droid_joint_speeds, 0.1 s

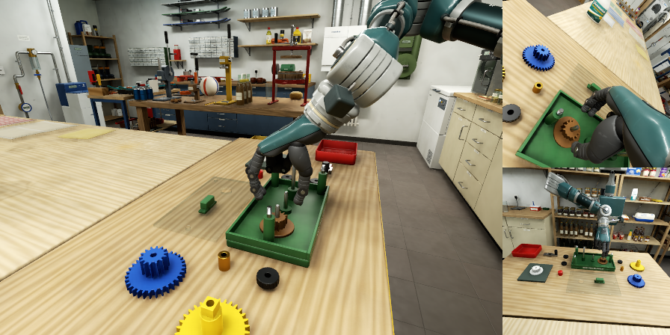R joints 118 37 -120 125 61 -66 97, 490 -51 83, 0 0 -100, 100 0 0, 51, tips 15 14 124, 24 80 125, 7 80 125, -10 40 66, -21 39 59. Torso joints 655. Base. Camera 383 331 290, 35 -86 -37, -93 -38 -1

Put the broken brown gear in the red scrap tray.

[-0.20, -0.05, -0.05, -0.02, -0.25, 0.00, 0.15, 0.47, 0.000, 0.000, 0.000, 0.000, 0.000, 0.000, 0.000, 0.000, 0.000, 0.000, 0.000, 0.000, 0.000, 0.000, 0.000, 0.001, 0.000, 0.000, 0.00]
